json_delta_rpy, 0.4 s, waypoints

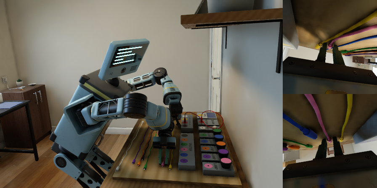R 467 -314 30, 0 -75 -67, 100 0 -1, 19. L 457 216 30, -25 69 -68, -94 -34 0, 19. Base. Camera 588 -1313 631, -20 95 -25, 98 19 -6

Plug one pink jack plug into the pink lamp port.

{"right": {"position": {"x": 0.1, "y": -0.2, "z": -2.0}, "grip": 0.00}, "left": {"position": {"x": 0.0, "y": 0.0, "z": -3.0}, "grip": 0.00}, "base": {"forward": 0.0, "left": 0.1, "turn_left": 0.0}}
